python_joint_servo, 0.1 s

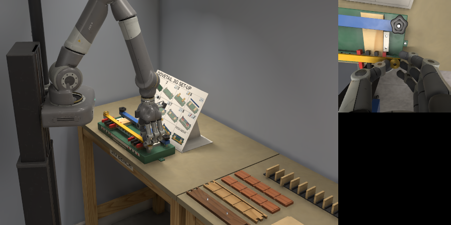R joints -21 25 -25 140 26 23 20, 398 -14 107, 0 0 -100, 54 -84 0, 23, tips 0 -24 176, 30 19 177, 0 23 178, -30 18 177. Torso joints 880. Base. Camera 299 -1865 1053, 9 91 -40, 99 -10 0
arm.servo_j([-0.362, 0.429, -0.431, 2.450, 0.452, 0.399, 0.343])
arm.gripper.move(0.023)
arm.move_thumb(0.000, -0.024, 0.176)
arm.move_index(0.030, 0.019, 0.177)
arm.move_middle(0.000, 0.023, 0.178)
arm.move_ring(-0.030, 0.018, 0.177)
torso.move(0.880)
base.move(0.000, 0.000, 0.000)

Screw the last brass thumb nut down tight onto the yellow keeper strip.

arm.servo_j([-0.485, 0.459, -0.559, 2.446, 0.566, 0.435, 0.681])
arm.gripper.move(0.009)
arm.move_thumb(0.000, -0.017, 0.174)
arm.move_index(0.030, 0.020, 0.177)
arm.move_middle(0.000, 0.018, 0.176)
arm.move_ring(-0.030, 0.017, 0.177)
